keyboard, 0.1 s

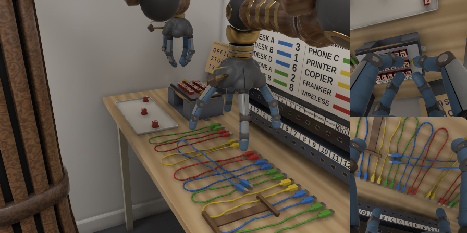R 156 371 764, 0 100 0, -2 0 100, 195, tips 0 -110 179, 110 0 179, 0 110 179, -110 0 179. L 12 356 1320, 1 100 0, -84 1 55, 31, tips 0 25 179, 25 0 178, 0 -25 178, -25 0 178. Camera 550, 0 42 91, 100 0 0

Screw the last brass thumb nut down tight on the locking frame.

R> s1 L> a14 r7 s12 q3 z28 thumb 0 6 0 index 5 0 0 middle 0 -5 0 ring -6 0 0
